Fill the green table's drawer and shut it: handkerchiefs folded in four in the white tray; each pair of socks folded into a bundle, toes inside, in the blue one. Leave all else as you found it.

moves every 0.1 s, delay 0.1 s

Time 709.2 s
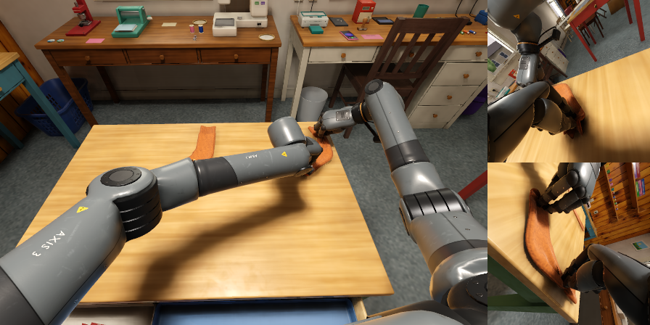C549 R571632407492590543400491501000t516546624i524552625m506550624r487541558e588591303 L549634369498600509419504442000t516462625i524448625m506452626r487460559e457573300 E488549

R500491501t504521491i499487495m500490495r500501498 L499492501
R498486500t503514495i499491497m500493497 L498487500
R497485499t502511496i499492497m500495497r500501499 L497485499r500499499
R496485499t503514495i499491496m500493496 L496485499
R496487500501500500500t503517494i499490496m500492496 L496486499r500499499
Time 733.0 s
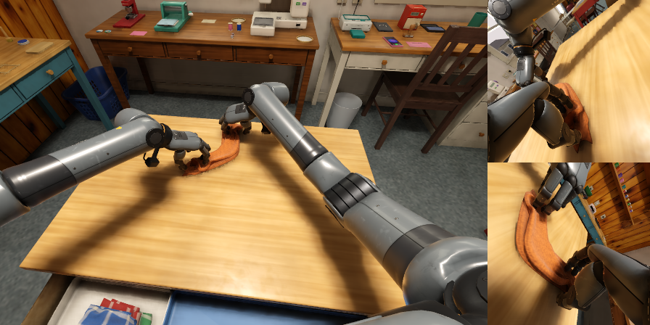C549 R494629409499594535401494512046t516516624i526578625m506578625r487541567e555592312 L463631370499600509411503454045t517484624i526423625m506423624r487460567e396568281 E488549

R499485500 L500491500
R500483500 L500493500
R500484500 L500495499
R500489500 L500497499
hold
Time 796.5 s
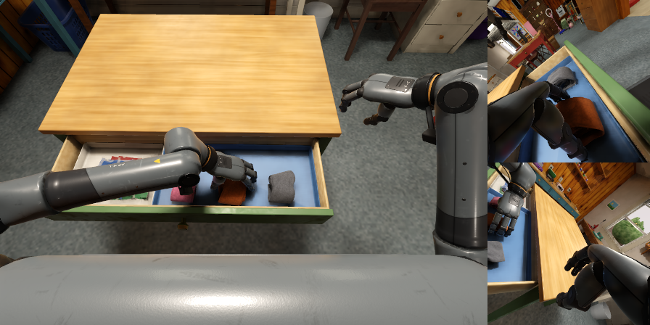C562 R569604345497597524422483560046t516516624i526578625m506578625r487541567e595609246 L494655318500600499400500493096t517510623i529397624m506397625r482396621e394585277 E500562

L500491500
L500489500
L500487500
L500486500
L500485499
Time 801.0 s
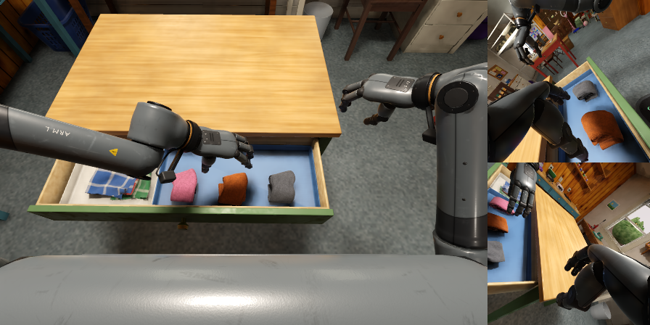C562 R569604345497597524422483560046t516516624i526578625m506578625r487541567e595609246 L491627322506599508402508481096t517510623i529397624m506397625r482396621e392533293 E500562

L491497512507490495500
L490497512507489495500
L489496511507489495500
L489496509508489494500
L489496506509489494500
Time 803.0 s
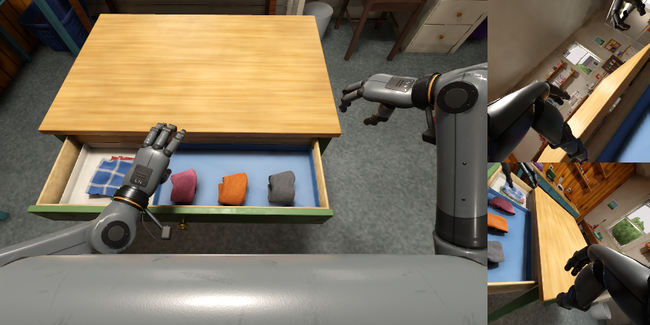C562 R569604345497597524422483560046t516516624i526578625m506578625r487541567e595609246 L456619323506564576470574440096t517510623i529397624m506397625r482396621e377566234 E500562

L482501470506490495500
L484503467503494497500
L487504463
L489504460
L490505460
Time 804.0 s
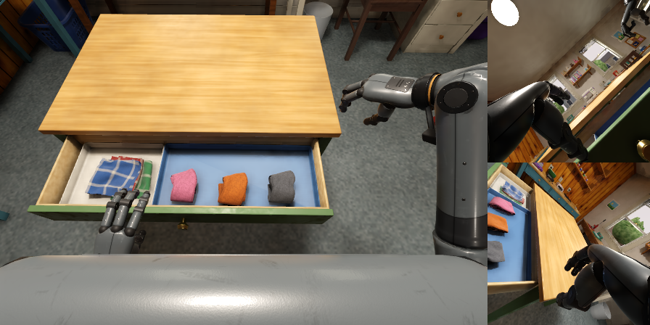C562 R569604345497597524422483560046t516516624i526578625m506578625r487541567e595609246 L444627283500557582483581444096t517510623i529397624m506397625r482396621e378557219 E500562

L499528481
L499530488
L499532492e507523497
L499532494e508524500
L499532497
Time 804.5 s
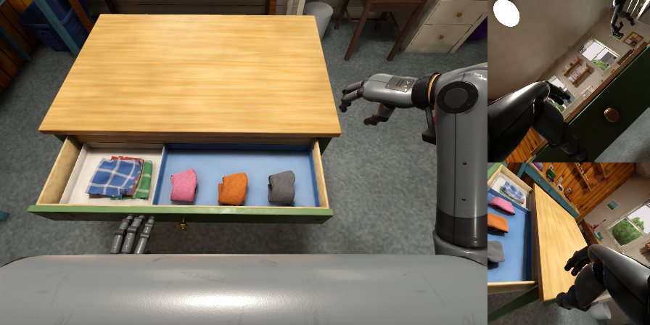C562 R569604345497597524422483560046t516516624i526578625m506578625r487541567e595609247 L444641276500557582483581444096t517510623i529397624m506397625r482396621e381566215 E500562

L500530498
L500528500
L500526502
L500524505
L499522506
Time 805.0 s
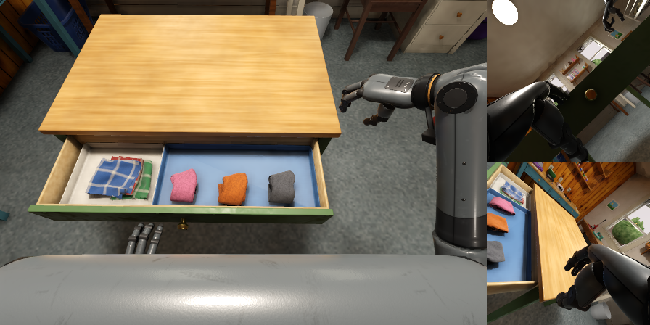C562 R569604345497597524422483560046t516516624i526578625m506578625r487541567e595609246 L444658276500557582483581444096t517510623i529397624m506397625r482396621e388580214 E500562

L499519507
L500515506
L501508503
hold
hold
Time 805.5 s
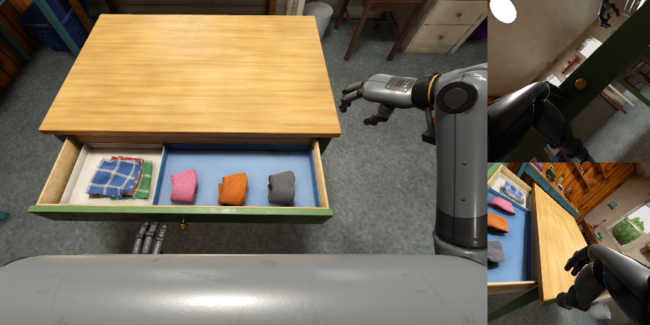C562 R569604345497597524422483560046t516516624i526578625m506578625r487541567e595609246 L444665278500557582483581444096t517510623i529397624m506397625r482396621e390584215 E500562

hold
hold
L499500500
hold
L499500500
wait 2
L500500504
L500500508
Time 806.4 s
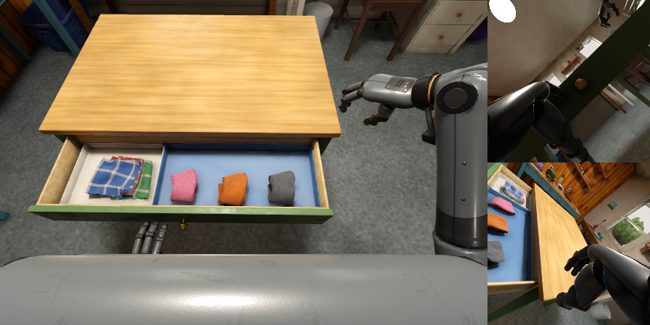C562 R569604345497597524422483560046t516516624i526578625m506578625r487541567e595609246 L443665278500558582483581443096t517510623i529397624m506397625r482396621e390584215 E500562

L500500511
L500499512
L500499513
R501500500 L500500515
L500500517
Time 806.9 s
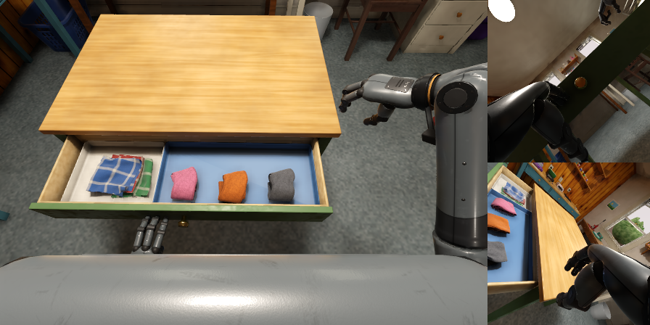C562 R569604345497597524422483560046t516516624i526578625m506578625r487541567e595609247 L443665284500557582483581443096t517510623i529397624m506398625r482397622e390585218 E500562

L500500518m500498500r500499499
L500499518500500500500
L500499519
L500500520m500497499
L500500521
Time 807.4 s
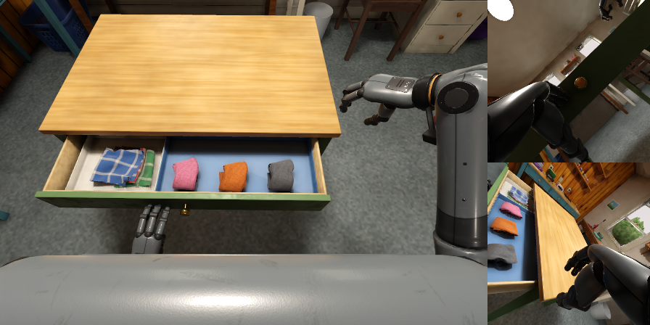C562 R569604345497597524422483560046t516516624i526578625m506578625r487541567e595609246 L444665293500557582483581444095t517509623i529397624m506398625r482396621e389587221 E500562

L500500520m500496499
L500499520m500496500r500500501
L500499521
L500499522m500496500
L500500522
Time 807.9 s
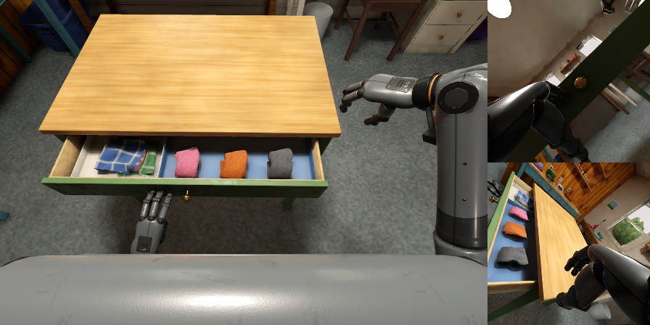C562 R569604345497597524422483560046t516516624i526578625m506578625r487541567e595609246 L443665302500557582483581444096t517509623i529397624m506397624r482396621e389588224 E500562

L500500522
L500499522
L500499522
L499499522m500496500r500500499
L499500521
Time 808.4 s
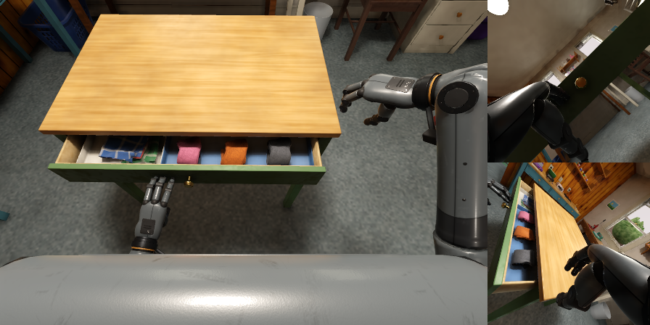C562 R569604345497597524422483560046t516516624i526578625m506578625r487541567e595609246 L443665313500557582483581444096t517509623i529397624m506397625r482396622e390591229 E500562

L500500521
L500499521
L500499520
L500500519
L500500519
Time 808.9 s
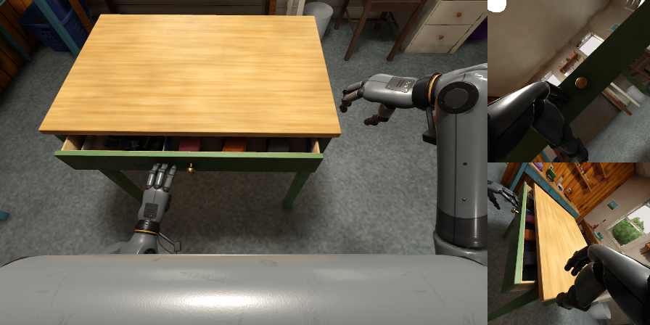C562 R569604345497597524422483560046t516516624i526578625m506578625r487541567e595609246 L443665325500557582483581444096t517509623i529397624m506396625r482396621e391593235 E500562

L500500519
L500500518
L500500517
L500499516m500497499
L499499515
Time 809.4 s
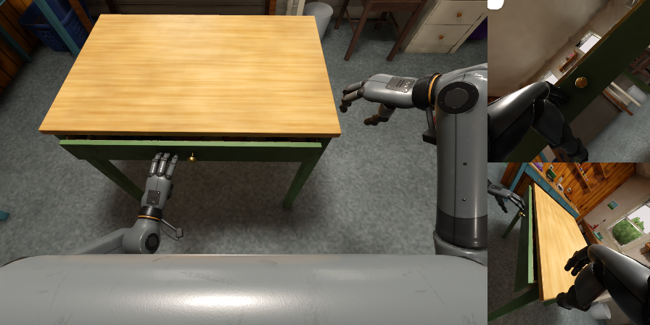C562 R569604345497597524422483560046t516516624i526578625m506578625r487541567e595609246 L443665334500557582483581444096t517509623i529397624m506396625r482396621e392595239 E500562

L499500514
L500500513
L500500511
L500500510
hold
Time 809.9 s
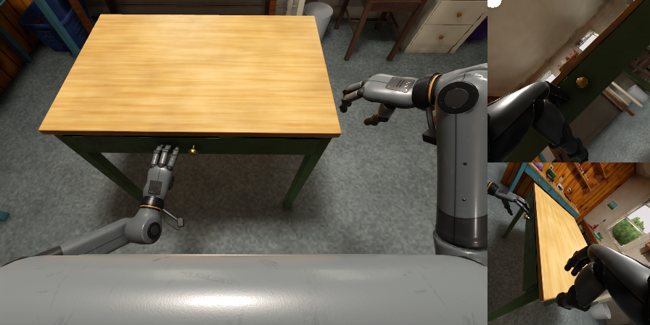C562 R569604345497597524422483560046t516516624i526578625m506578625r487541567e595609246 L443665340500557582483581444096t517509623i529397624m506396624r482396621e393596242 E500562

hold
hold
Lm500497500
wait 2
L500500501
Lm500498500
L500500502
L500500503
L500500504m500498500
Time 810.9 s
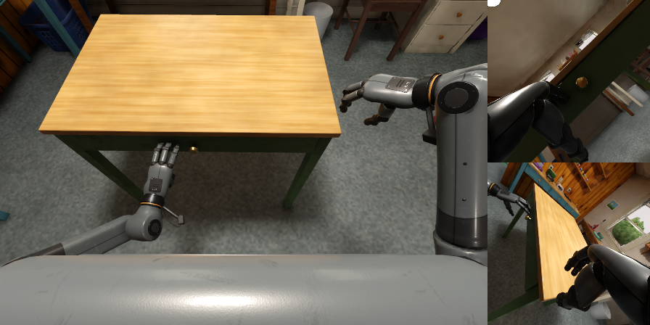C562 R569604345497597524422483560046t516516624i526578625m506578625r487541567e595609246 L443665342500557582483581444096t517509623i529397624m506396624r482396621e393596243 E500562

L500500505
L500500505
L500500504
L500500504m500498500
L500500504
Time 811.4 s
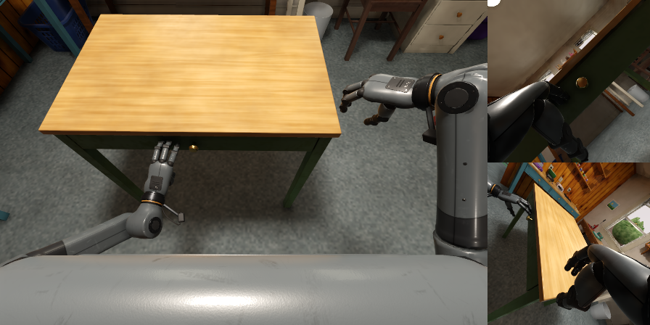C562 R569604345497597524422483560046t516516624i526578625m506578625r487541567e595609246 L443665343500557582483581444096t517509623i529397624m506396625r482396621e394597244 E500562

L500501505
hold
hold
R501501500t500497500i500503500m500503500 L499500500t500501500m500496500
R502502498t500492500i501509500m500508500 L499499495t500504499i500497499m500492500r500497500
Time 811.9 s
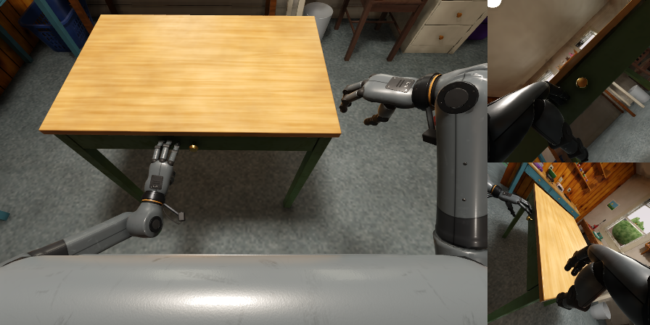C562 R569604345497597524422483560046t516516624i526578625m506578625r487541567e595609246 L443664344500556583483581444096t517509623i529397624m506397624r482396621e394597245 E500562

R503501497t500486500i501514500m500513500 L499498491t500503499m500492500
R503501496t500483500i502517500m500516500 L499498487
R504501496t500482499i502516500m500518499 L499498484m500501500
R504501496t501484498i501512499m500516499 L499498483m500503500
R504501496 L499497482m500503500
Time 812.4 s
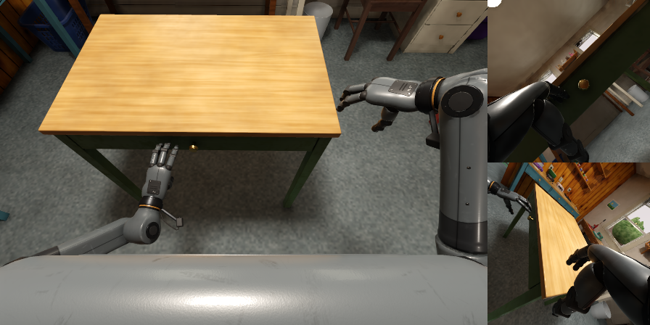C562 R571605343497597524422483560089t516494623i528600625m506599625r487541567e595609244 L443663337500557582483581443096t517513622i529394623m506390625r482393621e392594240 E500562

R504502495i500505499m500505500 L498497482m500502500e496495486
R505502495 L499496481
R505501495 L499496481
R505502495 L499497480
R505503495 L499497480
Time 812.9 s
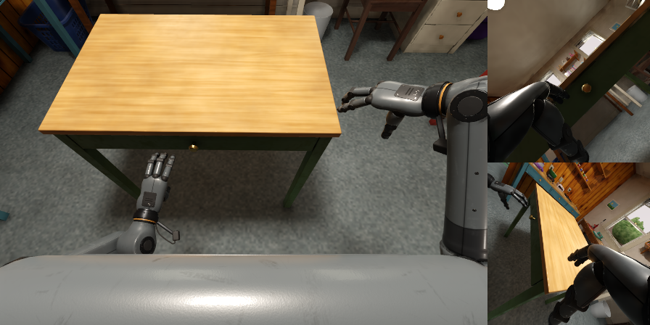C562 R573606341497597524422483560096t517487622i529606623m506607624r487541567e595609241 L442661327500558582483581443096t517513622i529394623m506393625r482393621e389591233 E500562

R506502494 L499496481
R506501494 L499496481
R505502495 L499497481
R505502495 L499497482
R505502495 L499497483
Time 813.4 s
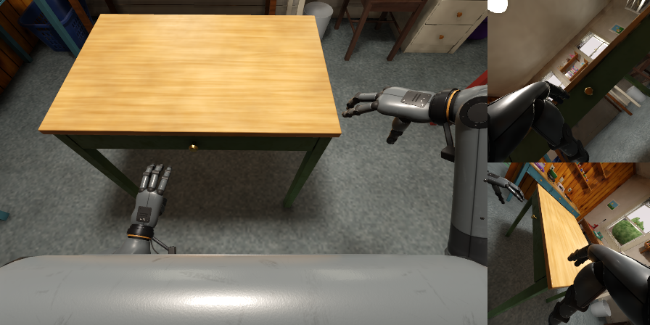C562 R576607338497597524422483560096t517487622i529606623m506607624r487541567e594609237 L441659317500558582483581443096t517513622i529394623m506393625r482393621e387587229 E500562

R504501496 L499497484
R504501496 L499498485
R504501496 L499497486
R503501497 L500498488
R502501497 L500498490
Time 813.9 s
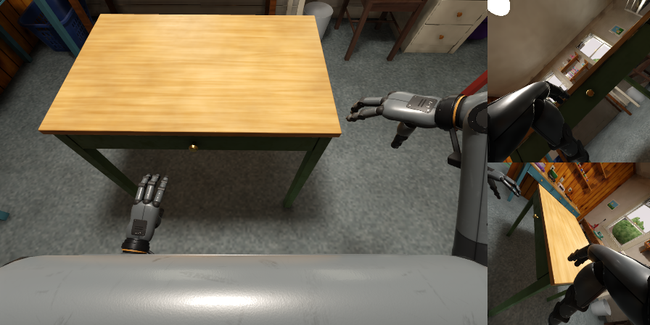C562 R578608336497597524422483560096t517487622i529606623m506607624r487541567e594609235 L441658309500557582483581443096t517513622i529394623m506393625r482393621e386584226 E500562

L499499494
hold
hold
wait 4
R500499500
hold
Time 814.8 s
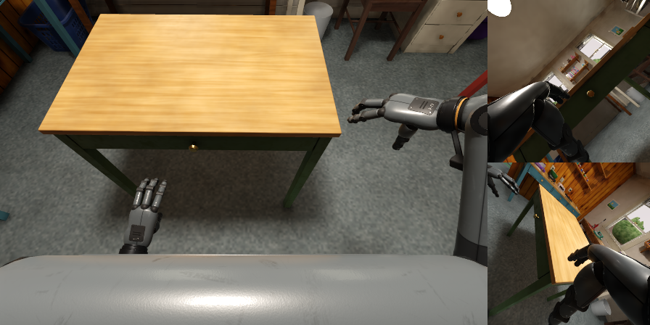C562 R579608335497597524422483560096t517487622i529606623m506607624r487541567e594609235 L441657306500557582483581443096t517513622i529394623m506393625r482393621e386583225 E500562

hold
hold
hold
hold
hold
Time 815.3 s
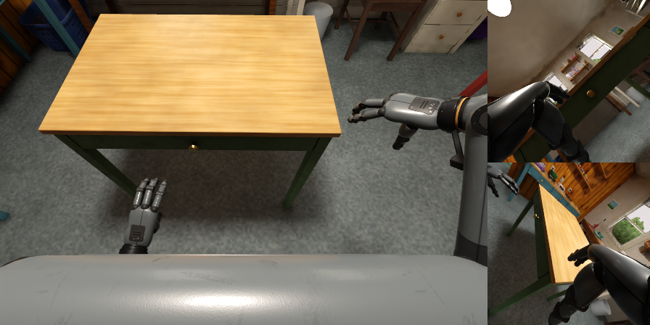C562 R579608335497597524422483560096t517487622i529606623m506607624r487541567e594609235 L441657306500557582483581443096t517513622i529394623m506393625r482393621e386583225 E500562

hold
hold
hold
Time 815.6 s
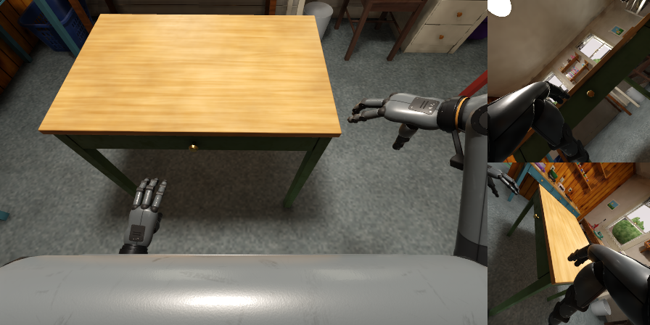C562 R579608335497597524422483560096t517487622i529606623m506607624r487541567e594609235 L441657306500557582483581443096t517513622i529394623m506393625r482393621e386583225 E500562

hold
hold
hold
hold
hold
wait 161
done
